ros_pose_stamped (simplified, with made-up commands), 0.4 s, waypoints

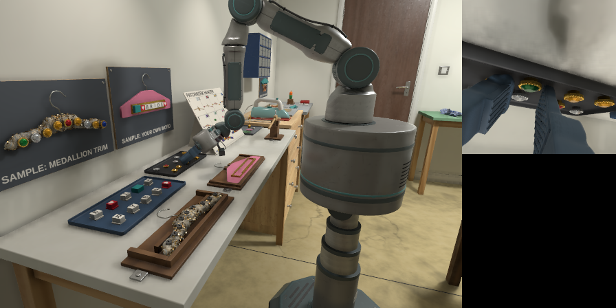R 520 326 25, 57 52 -64, -58 80 14, 26. Base. Camera -269 975 350, 62 -73 -29, -76 -65 0
pose: {position: {x: 0.5202, y: 0.3257, z: 0.0246}, orientation: {x: -0.252, y: 0.869, z: 0.191, w: 0.382}}
gripper: {position: 0.0259}
base: {forward: 0.0000, left: 0.0000, turn_left: 0.000}

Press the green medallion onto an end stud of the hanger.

pose: {position: {x: 0.5195, y: 0.3252, z: 0.0247}, orientation: {x: -0.250, y: 0.869, z: 0.191, w: 0.383}}
gripper: {position: 0.0024}
base: {forward: 0.0001, left: -0.0002, turn_left: 0.000}
